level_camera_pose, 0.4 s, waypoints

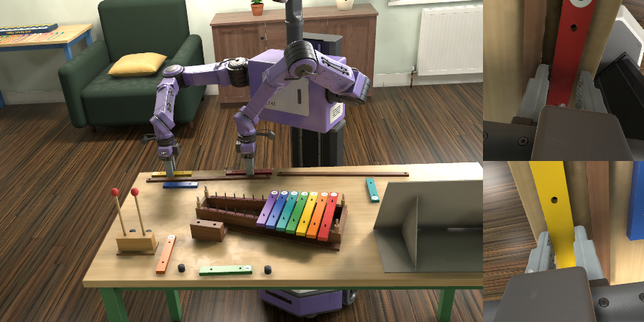R -348 895 1599, 0 100 0, -8 0 -100, 25. L -38 891 1570, 0 100 0, 8 0 100, 33. Base. Camera 913, -4 48 88, 100 8 0
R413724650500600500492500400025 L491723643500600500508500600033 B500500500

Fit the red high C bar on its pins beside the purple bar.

R413724650500600500492500400017 L490723643500600500508500600017
